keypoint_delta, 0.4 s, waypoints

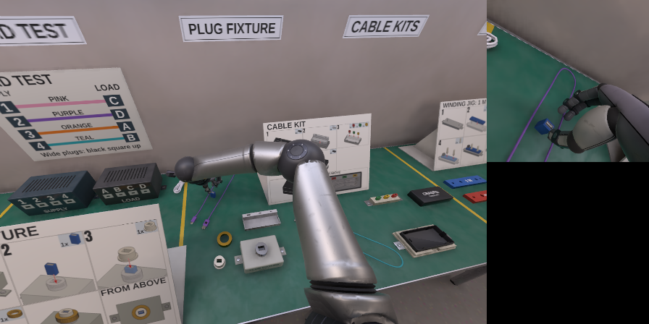R -117 503 453, 0 100 0, 45 0 89, 23, tips 13 22 104, 20 57 106, 5 57 105, -8 34 56. Base. Camera 1357, 0 64 77, 100 0 0

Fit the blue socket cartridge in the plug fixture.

R499526501502501504498501496t499499500i500500500r500500500 B500500500
